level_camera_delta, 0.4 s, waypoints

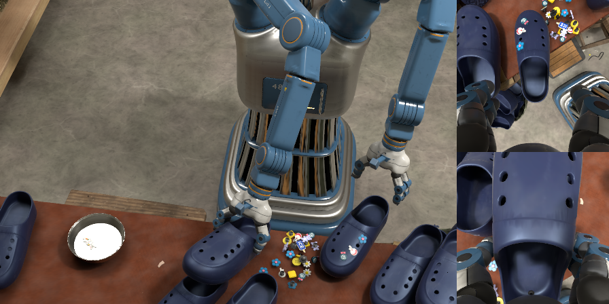R 21 1510 1028, -38 79 -48, -78 1 63, 93, tips 0 -58 116, 15 58 117, -15 57 118. L 375 1437 1134, -19 94 -28, -78 3 63, 103, tips 0 64 116, 15 -62 118, -16 -62 118. Camera 1613, 0 76 65, 100 1 0

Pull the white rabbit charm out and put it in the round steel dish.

R500502500500500500485t500528498i500476500m500477500 L500500500500500500501t500500500i500499500m500500500
